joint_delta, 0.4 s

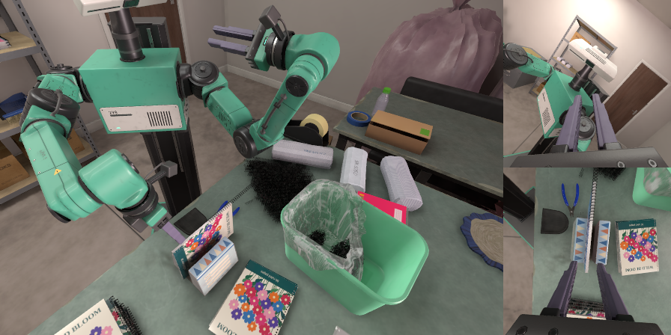R joints 103 -12 -124 28 -37 85 -100, 498 118 204, -13 21 -97, 73 68 5, 34. L joints 60 30 11 88 -23 115 27, 237 248 544, -61 -79 0, -58 45 67, 18. Torso joints 715. Camera 832 251 708, -73 10 -68, 12 99 1

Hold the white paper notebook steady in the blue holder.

R494501498505497489501500 L382797383573381503257500 T499
